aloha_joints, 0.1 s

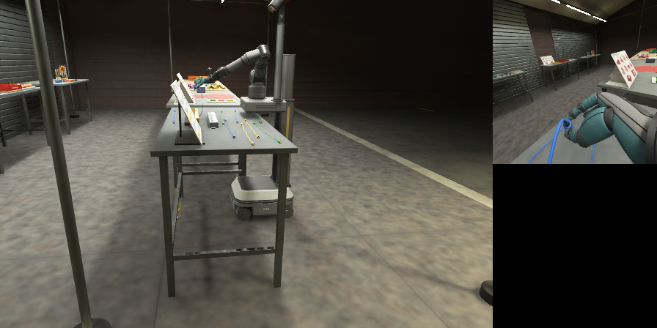R joints 82 -50 95 132 -50 0 174, 517 74 1024, 74 27 -62, 36 -93 2, 0, tips 10 30 103, 22 47 106, 6 38 52. Torso joints 576. Base. Camera 526 2427 1203, -15 -94 -31, -99 15 2
[1.429, -0.875, 1.665, 2.297, -0.871, -0.006, 3.032, 0.00, 0.010, 0.030, 0.103, 0.022, 0.047, 0.106, 0.006, 0.038, 0.052, 0.576, 0.000, 0.000, 0.000]

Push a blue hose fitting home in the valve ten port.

[1.502, -1.136, 1.859, 2.171, -0.573, -0.108, 2.968, 0.00, 0.017, 0.049, 0.095, 0.018, 0.026, 0.095, 0.006, 0.038, 0.052, 0.575, 0.000, 0.000, 0.000]
